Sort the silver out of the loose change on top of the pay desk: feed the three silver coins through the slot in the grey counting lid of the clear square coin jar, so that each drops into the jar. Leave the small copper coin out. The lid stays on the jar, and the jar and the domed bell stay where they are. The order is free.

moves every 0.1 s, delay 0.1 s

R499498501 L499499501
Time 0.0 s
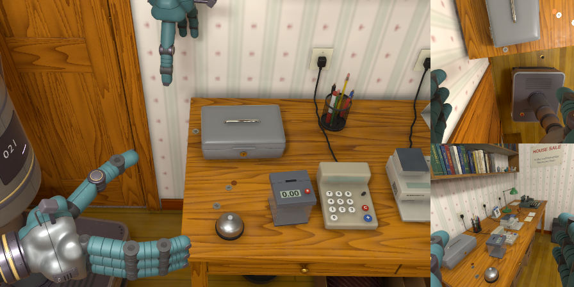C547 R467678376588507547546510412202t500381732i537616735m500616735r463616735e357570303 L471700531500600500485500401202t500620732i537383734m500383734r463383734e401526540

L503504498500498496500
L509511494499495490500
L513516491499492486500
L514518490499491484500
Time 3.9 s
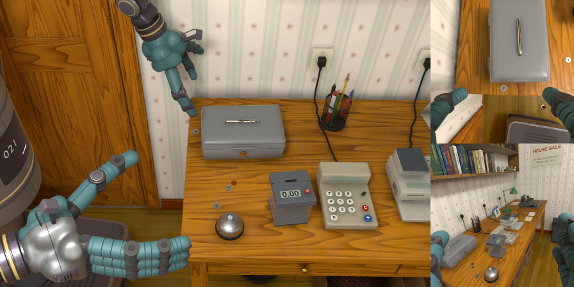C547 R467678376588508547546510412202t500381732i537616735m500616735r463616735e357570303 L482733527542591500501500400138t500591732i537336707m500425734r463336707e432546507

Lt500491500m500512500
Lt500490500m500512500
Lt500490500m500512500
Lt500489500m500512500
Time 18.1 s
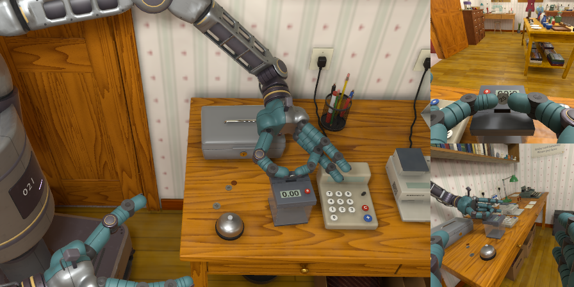C547 R467718377588507547547510412202t500381732i537616735m500616735r463616735e357610304 L554743446511529405401500488015t500524708i537363727m500480711r463362726e456649531

L500508504505499501500
L499506501504499500500
L499504500
L499502501501500500500
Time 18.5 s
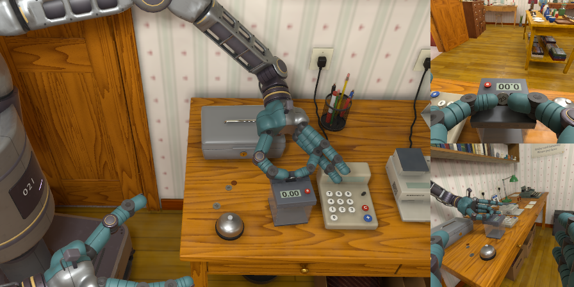C547 R467718377588507547547510412202t500381732i537616735m500616735r463616735e357610304 L554747447512534407401500487015t500524708i537363727m500480711r463362726e456647530

hold
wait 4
L499498500
hold
hold
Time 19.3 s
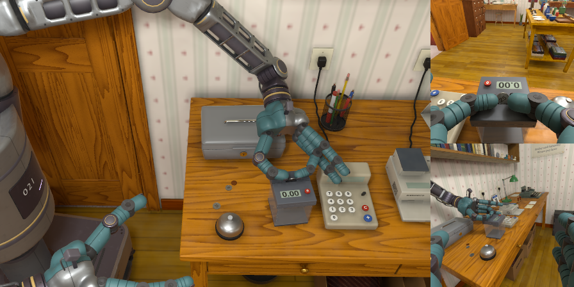C547 R467718377588507547547510412202t500381732i537616735m500616735r463616735e357610304 L554747447512534407401500487015t500524708i537363727m500480711r463362726e456648529

hold
Lt500499499m500502499
Lt500501500m500501500
L499498501499500500500m500499500
Lt500502500m500498500
Lt500503500i500498499m500496500r500498499
L499498500t500505500i500486491m500494500r500487491
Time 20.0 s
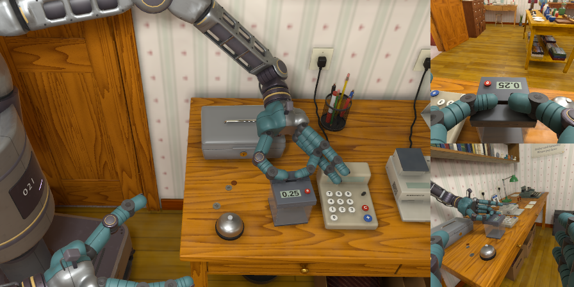C547 R467718377588507547547510412202t500381732i537616735m500616735r463616735e357610304 L554747447512533406401500487019t500526708i537362726m500479711r463361726e456648530

Li500484489r500484489
Lt500502500i500481486r500485489
Li500487489r500486489
Li500489490r500490491
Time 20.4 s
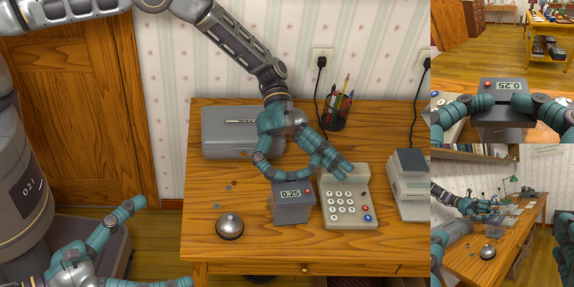C547 R467718377588507547547510412202t500381732i537616735m500616735r463616735e357610304 L554747447512533406401500487027t500529708i537345714m500474711r463344714e456648530

Li500494494r500493493
Li500494494r500497497
Li500493494r500496496
L499497501i500493494r500496496
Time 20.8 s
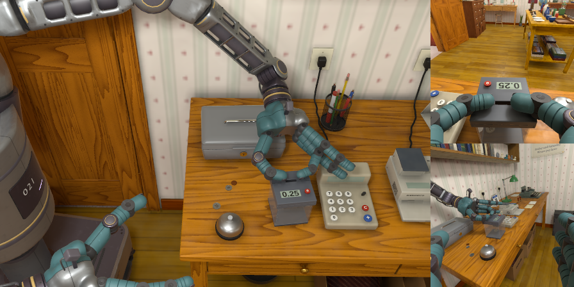C547 R467718377588507547547510412202t500381732i537616735m500616735r463616735e357610304 L554747447512533406401500487027t500529708i537344714m500474711r463342712e456648530

L499492501r500496496
L498486501501500500500i500494494r500496496
L493483505505499500500i500494494r500492493
L487485510509498501500i500494494
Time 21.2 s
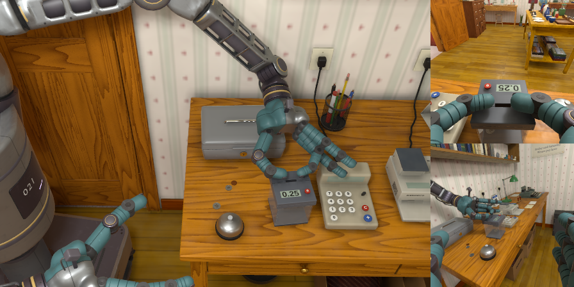C547 R467718377588507547547510412202t500381732i537616735m500616735r463616735e357610304 L554744447513535407401500486027t500529708i537341711m500474711r463344714e455642530

L480489516514497502500i500496496r500496496
L474495519518497503500r500494495
L470501521520497503500i500496496
L467508521521498503500i500496496r500496496
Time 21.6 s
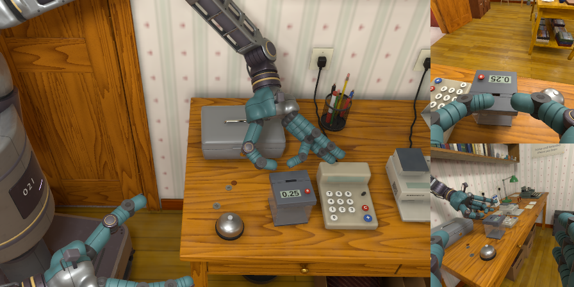C547 R467718377588507547547510412202t500381732i537616735m500616735r463616735e357610303 L544743455517554418402501480027t500529708i537343713m500474711r463340711e449618529

L465515520521498504500i500496496r500495495
L464520517521499504500i500496496r500495495e488464468
L463525513522500505500i500492492r500494494
L464529508522500505500r500494494
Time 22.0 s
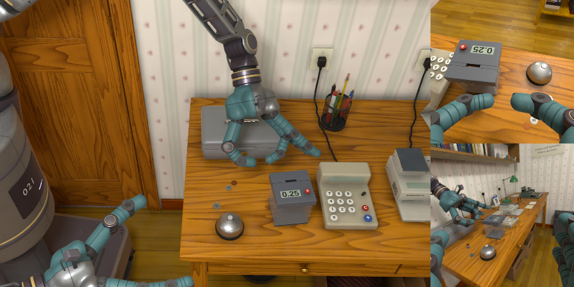C547 R467718377588507547547510412202t500381732i537616735m500616735r463616735e357610303 L530752463517575437403503476027t500529708i537345715m500474711r463341711e442601520

L466533503522501506500r500494494
L469535500522502506500r500494494
L473534496522502507500i500492493
L477532495521502507500
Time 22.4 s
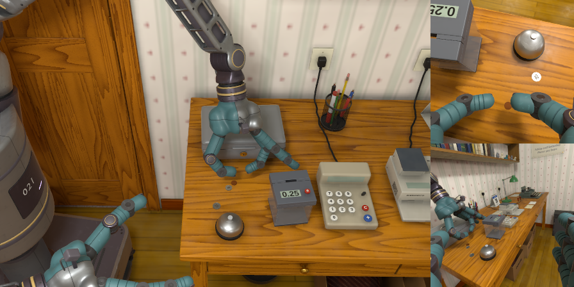C547 R467718377588507547547510412202t500381732i537616735m500616735r463616735e357610303 L517766464511591460403502477027t500529708i537343713m500474711r463341712e441597501

L483527495519502506500i500496496
L488521497516502504500i500494494r500494494
L494511498510502503500
L497504500505501501500i500494494
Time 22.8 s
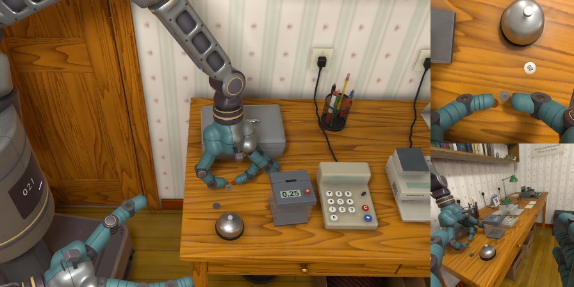C547 R467718376588507547547510412202t500381732i537616735m500616735r463616735e357610304 L512775463505597478402500479027t500529708i537342712m500474711r463342712e440601479

Li500494494r500493494
R499498502 Li500494494
Li500493494
hold
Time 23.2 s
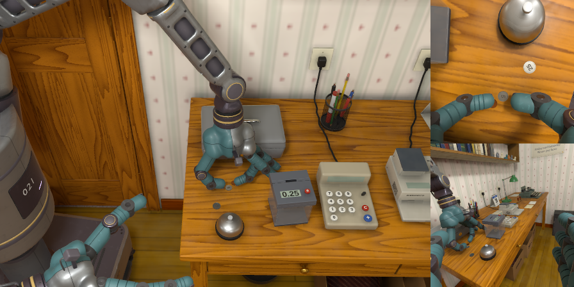C547 R467718377588507547546510412202t500381732i537616735m500616735r463616735e357610304 L512775463505598480402500479027t500529708i537342712m500474711r463336707e440601477

L500499501
R499498501
hold
hold
hold
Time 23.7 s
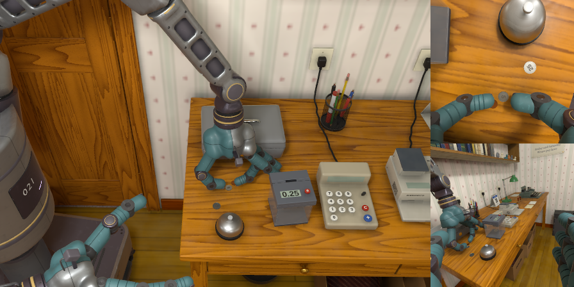C547 R467718377588507547547510412202t500381732i537616735m500616735r463616735e357610304 L512776463505598480402500479027t500529708i537336707m500474711r463335706e440602477

L499500501502500501500t500499500m500501500e500507486
L499502500506500502500t500498499i500503502m500504499r500503502e497512468
L500504498510500502500t500499500i500500499m500501500r500501500
L500504498511501502500t500498499i500501501m500503499r500501501
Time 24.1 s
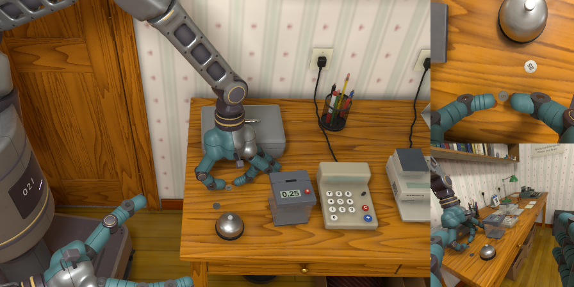C547 R467718376588507547546510412202t500381732i537616735m500616735r463616735e357610304 L512777463502599486402499479024t500528708i537338709m500476710r463338709e439604468

L499505500508501501500t500498500i500497498m500501500r500498498
L499505501t500499499i500501501m500502499r500501501
L499505502t500500501i500501500m500500501r500501501
R499498502 L499504501t500499500i500498498r500494495
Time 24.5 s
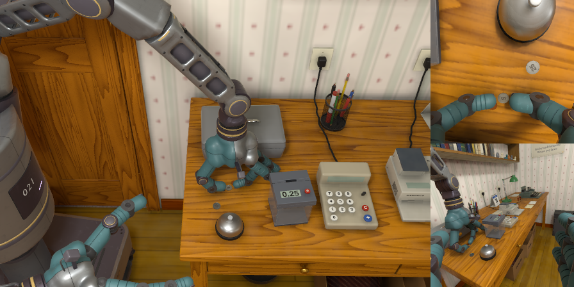C547 R467718377588507547547510412202t500381732i537616735m500616735r463616735e357610304 L512779463501600493402500479021t500527707i537340711m500477710r463340711e438608460

L499505501i500496496r500496497
L499506501i500496496r500497497
L499498501i500494494r500498498
Li500496496
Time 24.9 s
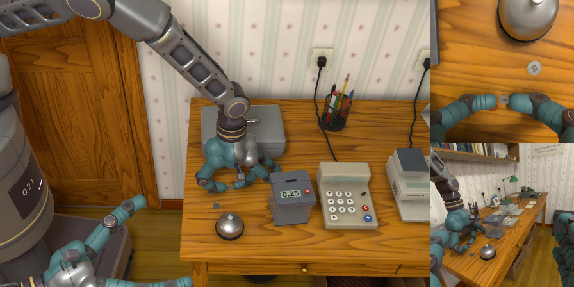C547 R467718377588507547547510412202t500381732i537616735m500616735r463616735e357610304 L512780463502600493402500480021t500526707i537342712m500477710r463336707e438608460

R499498501 Lt500500501i500496496m500499501
Li500496496
Li500496496r500501500
Li500493494
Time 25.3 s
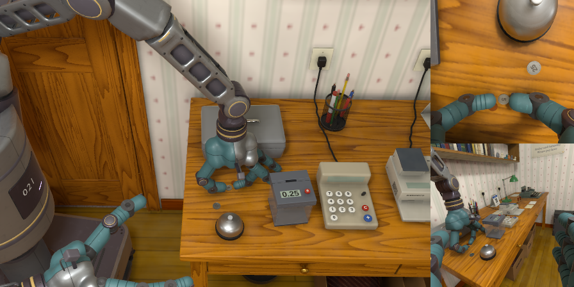C547 R467718377588507547547510412202t500381732i537616735m500616735r463616735e357610304 L512780463502600493402500480021t500526708i537343713m500477711r463336706e438608460

Lt500495500i500492493m500505500
hold
Lt500495500m500505500r500499500
Lt500496500m500505500
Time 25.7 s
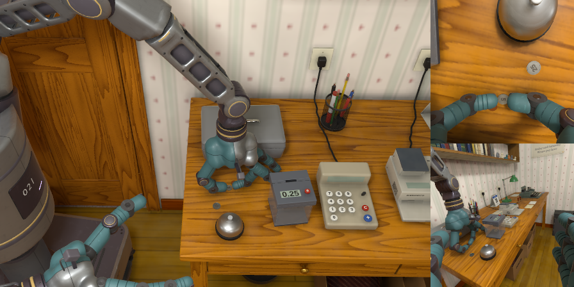C547 R467718377588507547547510412202t500381732i537616735m500616735r463616735e357610304 L512780463501600493402500480012t500522708i537338709m500481710r463336706e438608461

Lt500496500i500498498m500505500
Lt500500499m500502499r500502502
Lt500499498i500503502m500504497r500506505
Li500508506r500510508
